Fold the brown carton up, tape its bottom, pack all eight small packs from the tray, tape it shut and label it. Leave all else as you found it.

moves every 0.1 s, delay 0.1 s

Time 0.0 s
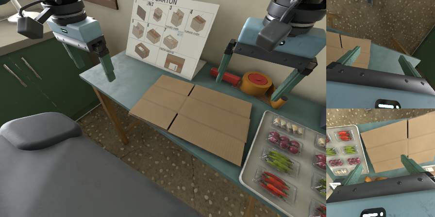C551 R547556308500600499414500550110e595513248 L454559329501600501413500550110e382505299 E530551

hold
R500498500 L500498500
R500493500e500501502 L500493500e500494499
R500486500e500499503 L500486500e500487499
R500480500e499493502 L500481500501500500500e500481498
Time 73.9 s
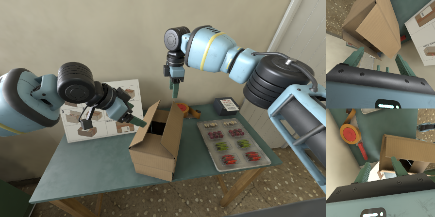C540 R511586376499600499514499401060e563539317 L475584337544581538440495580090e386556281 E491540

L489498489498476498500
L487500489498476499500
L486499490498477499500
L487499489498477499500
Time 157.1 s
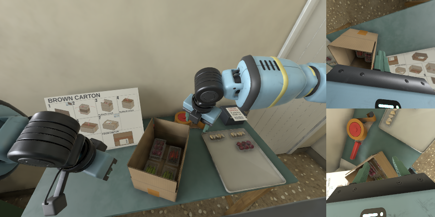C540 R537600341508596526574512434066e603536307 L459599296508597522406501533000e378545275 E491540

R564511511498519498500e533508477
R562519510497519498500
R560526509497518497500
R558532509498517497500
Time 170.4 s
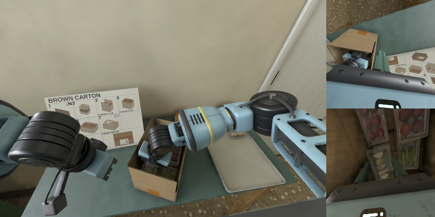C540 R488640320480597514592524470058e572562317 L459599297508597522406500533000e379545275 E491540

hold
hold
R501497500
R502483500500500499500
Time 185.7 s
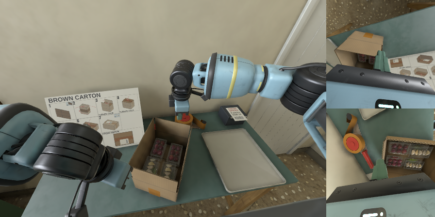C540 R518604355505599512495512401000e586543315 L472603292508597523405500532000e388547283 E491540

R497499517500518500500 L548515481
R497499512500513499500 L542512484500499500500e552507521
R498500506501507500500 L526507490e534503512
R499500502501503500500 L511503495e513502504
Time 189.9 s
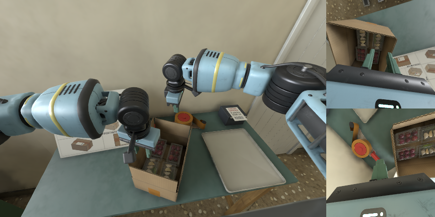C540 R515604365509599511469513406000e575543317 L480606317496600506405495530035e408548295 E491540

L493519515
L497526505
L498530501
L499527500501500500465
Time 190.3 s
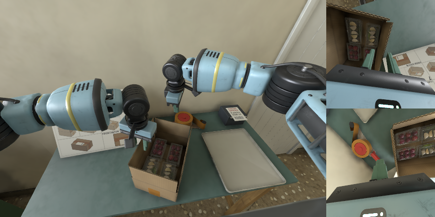C540 R515604365509599511469513406000e575543317 L477613325494600502405493530035e410551295 E491540

L499517500
hold
hold
L500500500499500499500
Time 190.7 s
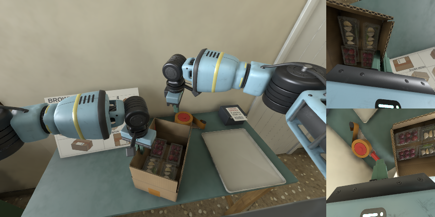C540 R515604365509599511469513406000e575543317 L476621325494600502405493530003e410556295 E491540

L498500501498500493500
L496500502496500487500
L494500502494500484500
L494501502494500483500
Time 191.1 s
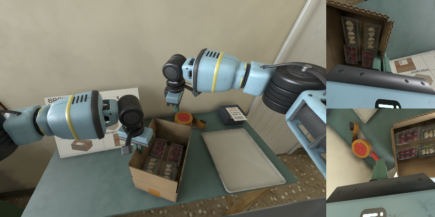C540 R515604365509599511469513406000e575543317 L475621326504600499405504531003e405558293 E491540

L494500502494500483500
L495500502495500485500
L499499501498500495500e494500496
L502498499502499505500
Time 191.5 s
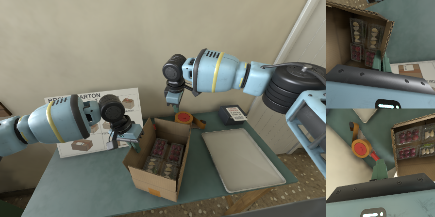C540 R515604365509599511469513406000e575543317 L473622326527596491409529530003e396564287 E491540

L505498498504500510500
L505498498504500510527
L503498499502500506500
hold
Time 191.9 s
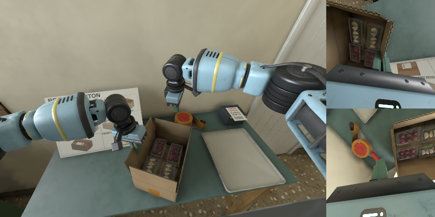C540 R515604365509599511469513406000e575543317 L474621326517598495406518530003e400560290 E491540

L499501500
L499498500
L497481501
L496465500500500500470
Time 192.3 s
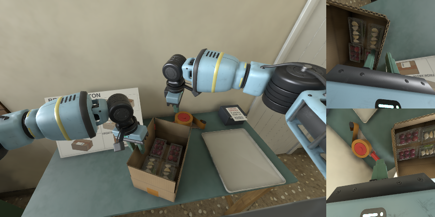C540 R515604365509599511469513406000e575543317 L474621326514599496406514530030e401559290 E491540

L499464493502500501500
L505473482503500501500
L514488466506500501500e498488499
L523500452509499502500
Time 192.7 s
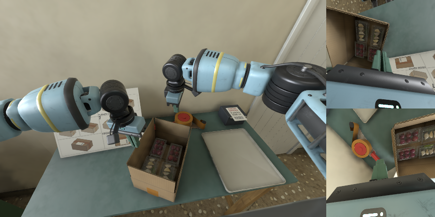C540 R515604365509599511469513406000e575543317 L474607323513599499406513530000e398553290 E491540

L527505445510499502500
L527506444510500502500
L526505445510500502500
L524505449509499501500e540498516
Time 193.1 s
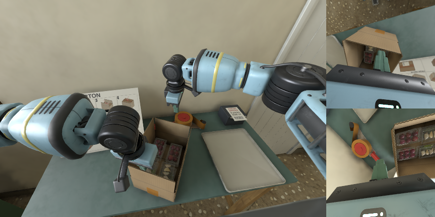C540 R515604365509599511469513406000e575543317 L485608301509599514405505531000e404551293 E491540

L515503469505499501500e528498510
L505501490e510499503
hold
hold
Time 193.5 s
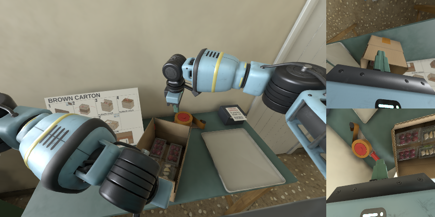C540 R515604365509599511469513406000e575543317 L492609287507597524405500530000e415550297 E491540

hold
hold
hold
hold
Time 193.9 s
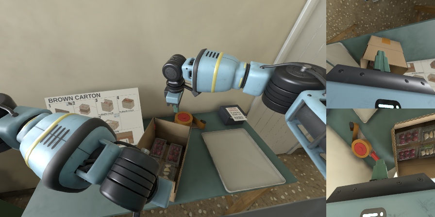C540 R515604365509599511469513406000e575543317 L492609287508597523405500530000e415550297 E491540

hold
R500512497 L501508505
R499524494500501500500 L501515510500501500500
R499528493 L501517513500502500500
R498524493500501500500e501508501 L501515513
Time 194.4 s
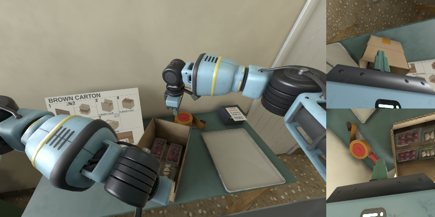C540 R515609364509599511469513406000e575546318 L492613289508597523405500531000e414552297 E491540

R497518490 L503510513
R495512486 L504505514501500499500
R495506484 L506502516503501499500
R495505483 L506504517504500499500
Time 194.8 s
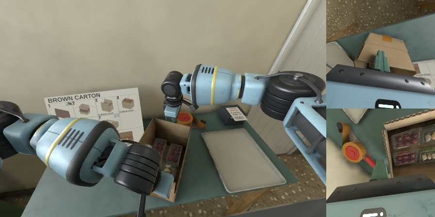C540 R514617359509599511468513406000e576548317 L493617294508597523405500532000e414555296 E491540

R494505483 L507507518505500498500
R494507483 L506509518506500497500
R494511483 L505512516506500498500e502505500
R494515484 L505515514506500498500e503506500
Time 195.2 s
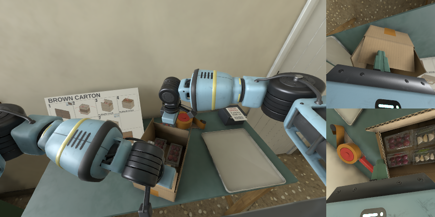C540 R511618352509599511468514406000e577549317 L496620302511595529406501533000e415557297 E491540

R494517485 L504517510505500498500
R495518486 L503517507505500498500
R496517490 L501515503504500498500
R496516492 L500512500503500498500
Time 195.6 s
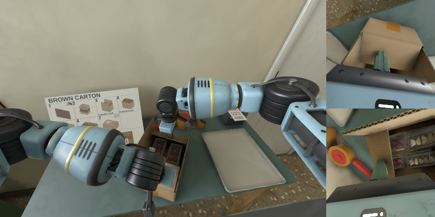C540 R509624346509599511468513406000e576552318 L498626307513592538406500533000e416560296 E491540

R497516493 L499510497502500499500
R497514495 L499510496
R498509497 L499510496
R499505498 L499509497
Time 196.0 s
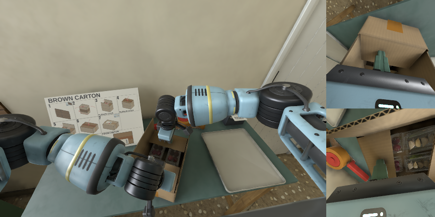C540 R508630343510599511468513406000e575556317 L498629307515589542406501533000e415563296 E491540

L499507497
hold
hold
hold
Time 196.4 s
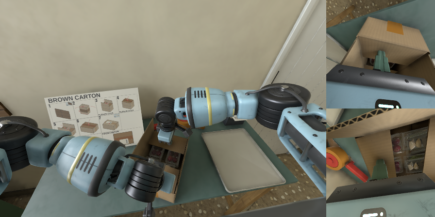C540 R508631342509599511468513406000e575556317 L498631307515590542406501533000e416565295 E491540

R500500489500501500540
R500500479499501500540e504497499
R498498478492500502540e503498499
R496496483487500503540
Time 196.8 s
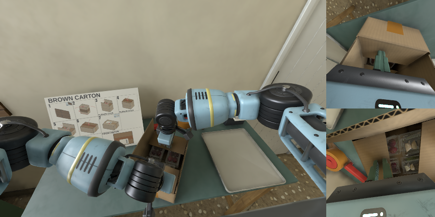C540 R508631338509599511467513407020e576556317 L497631307515590542406501533000e415565295 E491540

R496497486490500502540
R497499488496500500540
R498500489499500500540
R498500490500500500532
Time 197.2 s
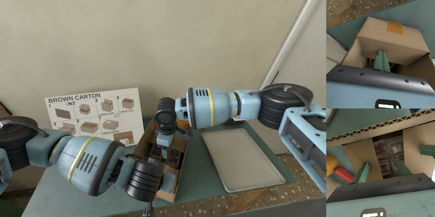C540 R506630332506600498467500406071e576556317 L497631307515590542406501533000e415565296 E491540

R498502490
R497504491
R498509493
R499512497 L499498497
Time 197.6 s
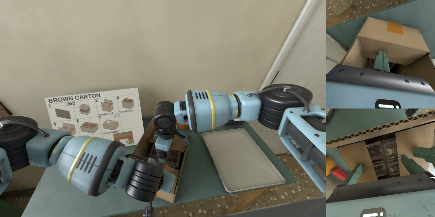C540 R505630327507600499467501406110e576557317 L497631307515590542406501533000e415565296 E491540

R500509499 L496481491
L492462486500502500540e491476502
L485461490501507500540e479470497
R500503499 L479471497501513500540
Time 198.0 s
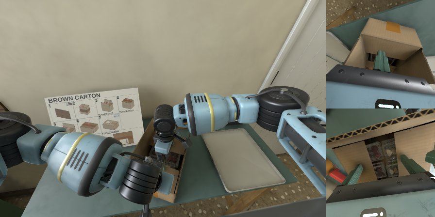C540 R505633326507600499467501406110e576558317 L496623303516590541406501534000e413559296 E491540

L475479504502519499540
L473486509502522498532
L472488511502523499500
L473488511502523499500
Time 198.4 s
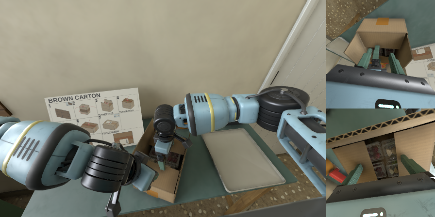C540 R505633326506600499467501406110e576558317 L487613304525589539416501554049e395550288 E491540

L475489511502522499500
L476490511502521499500
L480492513502521499500
L484495515503522499500
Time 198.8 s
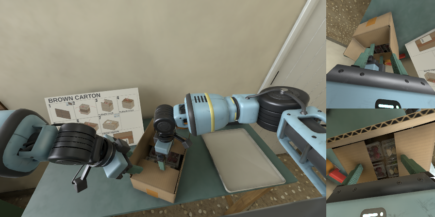C540 R505633326506600499467501406110e576558317 L474608309540587528442501581060e379545276 E491540

L489498518503523499500
L493499521504523499500
L498501523504524499500
L500503524504524499500e510509512
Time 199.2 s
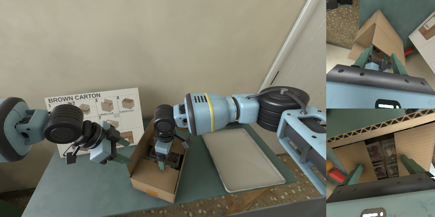C540 R505633326507600499467501406110e576558317 L469606316550585516472498596060e376545272 E491540

L501504524504523498500e513510514
L502505523504523498500
L502505524504524499500
L503507524503522499500
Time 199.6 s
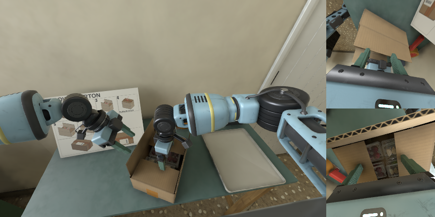C540 R505633326507600499467501406110e576558317 L469607326555583501508494599060e381550277 E491540

L510511518503516499500
L514515511502509499500
L510511505
L503504502
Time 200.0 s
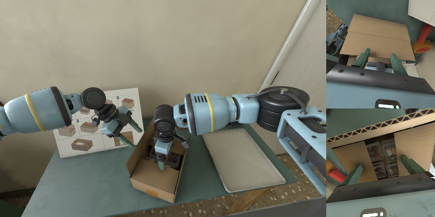C540 R505633326507600499467501406110e576558317 L473612334556582489532490594060e390556285 E491540

hold
hold
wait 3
L499500500
hold
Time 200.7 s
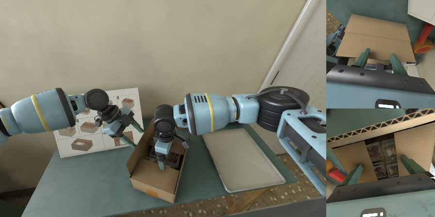C540 R505633326507600499467501406110e576558317 L474613335556582490532490594060e391557285 E491540

hold
hold
L506500498
L511501496
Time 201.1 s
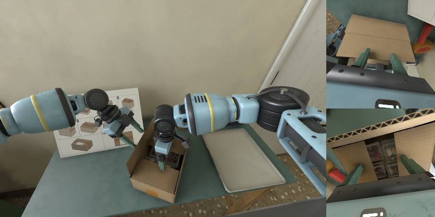C540 R505633326507600499467501406110e576558317 L474613335556582490532490594060e391557285 E491540

L514500496e506496505
L514500495
L515500494
L517502494
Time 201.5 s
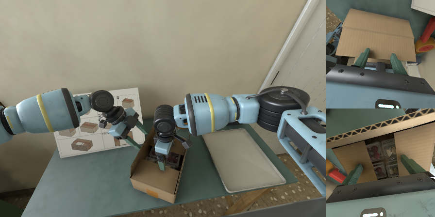C540 R505633326507600498467501406110e576558317 L479613332555583490532490594060e393555287 E491540

L518505494
L517508494
L517511494
L517514494
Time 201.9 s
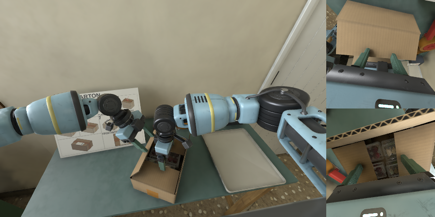C540 R505633326507600498467501406110e576558317 L486615330555583490533490594060e397556289 E491540

L515516494
R500498500 L513518495
R501477499e503485500 L510518496e508507503
R502454499500500500460e507473500 L507518497e507506502
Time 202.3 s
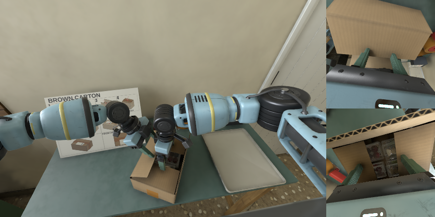C540 R505631326507600498467500406110e576558317 L492622328555583489533490594059e400560290 E491540

R504445499500500501460e511470499 L504518498
R507452496500500503460e518476496 L503518499
R516468493503500510464e538487490 L501512499
R524482490506500517500
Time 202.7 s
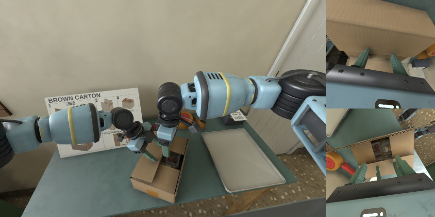C540 R508610325502600500467500406074e581547317 L494628328556582489532490594059e403563291 E491540

R530492487507500520500
R530493487507500521500
R526497488507500521500
R522501490507499520500
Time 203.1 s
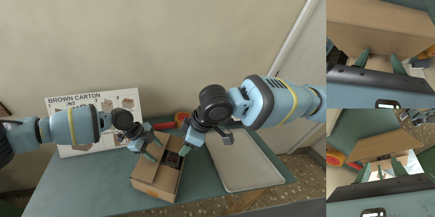C540 R520606319472596510466500406060e608549305 L493628328555583490532490594059e403563291 E491540

R516507493506499519500
R509513497506500516500
R499518500504500510500
R491519503
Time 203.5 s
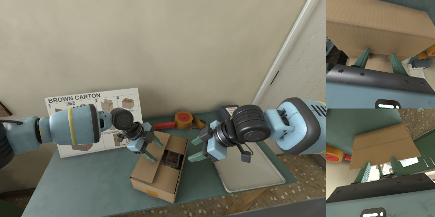C540 R526610317449584519467501406060e628555288 L493628328555583490532490594059e402563291 E491540

R487512505
R487504505
R487500505
R486500505e488499513
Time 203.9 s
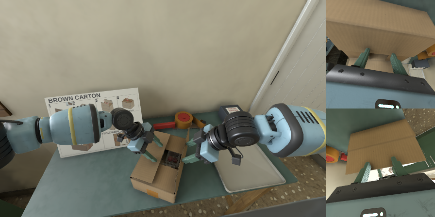C540 R521614318447583519467501406060e625559290 L493628328555583490532490594059e403563291 E491540

R485502506e487499514
R484504506
R483507506
R484508506
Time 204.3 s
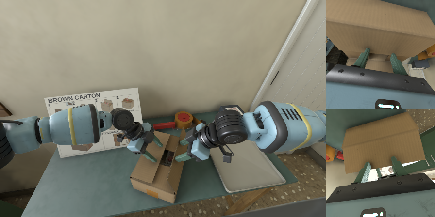C540 R515615320447583518468500405060e619559296 L493628328555583490532490594059e403563291 E491540

R490506504
R496502502 L500503500
hold
hold
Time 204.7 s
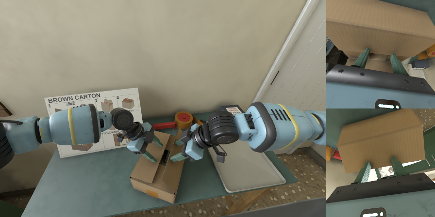C540 R511617321447583518468500405060e616560299 L493628328555583490533490594060e403563291 E491540

R493507504
R487513506
R487517506
R489518505500501500500
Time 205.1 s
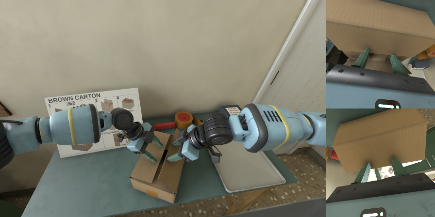C540 R508620323447583518468500405060e613562300 L493628328555583490533490594059e403563291 E491540

R493519504
R496519503
R498519502
R501515501 L499500500
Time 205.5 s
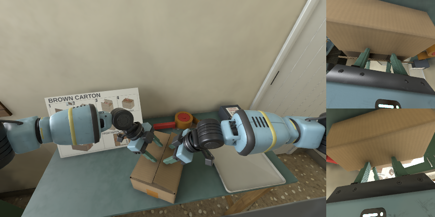C540 R505626324447582518467500406060e610567302 L493628328555583490533490594059e403563291 E491540

R505498500 L496485501
R508480498 L492470502
R508470497e508480498 L491465503
R508468498e508479498 L492469503500499500530
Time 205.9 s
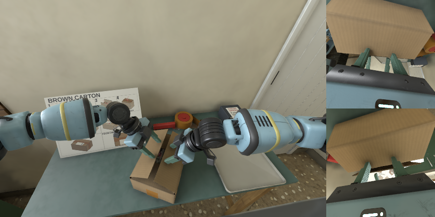C540 R507622323447583519467500406060e611566301 L491619328555583490532490594060e400560290 E491540

R507468498e508481497 L492476503500495500500
R507471502500499498500 L491484501499491500500
R504482525499493491500 L490486501499487499500
R502495549498488484500 L488490501498482499500e483485489
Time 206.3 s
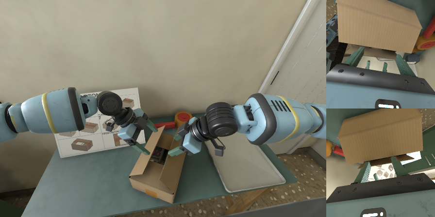C540 R510610325449584518469501405060e614558301 L488609329556583495523490597090e396553289 E491540

R499500560498486481500 L486493502498476498500e481482487
R499500560498485481500 L484494502498473498500
R501500554498486482500 L486496500498476499500
R501499550499488484500 L489497500498479499500
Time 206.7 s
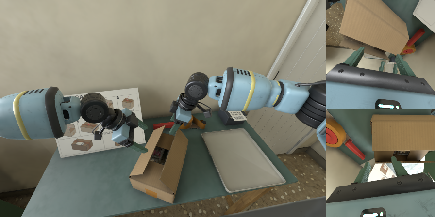C540 R510609350471596506491503400060e598551311 L481607330556581514487492599090e388546283 E491540

R501499546500489485500 L491499500498482499500
R501500540500490487500 L491499500499485499500
R501500535500492488500 L492499500499487499500e495492495
R502501533500493489500 L493499500499488499500
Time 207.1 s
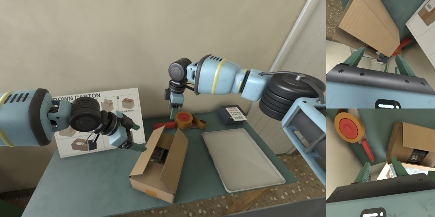C540 R510609369490600501508502400060e576549317 L477606330552581527461494592090e384542280 E491540

R502500525500494492500 L491500500499485500500
R501501512500497495500 L488499500498480499500
L487498499498478499500
L486498499498477499500
